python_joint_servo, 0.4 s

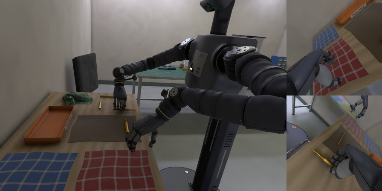R joints 47 51 -64 97 96 -65 -64, 457 -176 821, 0 0 -100, -11 99 0, 8, tips 16 33 124, 21 57 125, 4 56 125, -13 53 121, -28 53 109. L joints 61 77 -86 138 31 -65 74, 413 266 892, 0 0 -100, -100 0 0, 52, tips 15 -14 124, 21 -81 125, 4 -81 125, -12 -81 122, -27 -83 109. Torso joints 698. Base. Camera 529 771 1279, -19 -91 -36, -98 16 9
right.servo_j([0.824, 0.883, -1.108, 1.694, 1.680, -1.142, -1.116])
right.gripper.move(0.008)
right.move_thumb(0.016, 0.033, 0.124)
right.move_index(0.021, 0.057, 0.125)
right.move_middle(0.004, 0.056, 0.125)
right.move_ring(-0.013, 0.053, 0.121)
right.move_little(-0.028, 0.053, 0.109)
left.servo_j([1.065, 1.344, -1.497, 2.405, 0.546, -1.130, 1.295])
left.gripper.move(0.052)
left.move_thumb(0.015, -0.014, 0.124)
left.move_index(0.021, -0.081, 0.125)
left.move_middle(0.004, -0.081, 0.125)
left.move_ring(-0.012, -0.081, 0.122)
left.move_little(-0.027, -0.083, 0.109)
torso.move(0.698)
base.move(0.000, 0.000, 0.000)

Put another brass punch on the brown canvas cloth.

right.servo_j([0.851, 0.904, -1.099, 1.772, 1.630, -1.123, -0.938])
right.gripper.move(0.000)
right.move_thumb(0.017, 0.052, 0.117)
right.move_index(0.020, 0.047, 0.121)
right.move_middle(0.004, 0.051, 0.122)
right.move_ring(-0.012, 0.050, 0.120)
left.servo_j([1.064, 1.345, -1.497, 2.406, 0.545, -1.130, 1.296])
left.move_index(0.021, -0.080, 0.125)
left.move_middle(0.004, -0.080, 0.125)
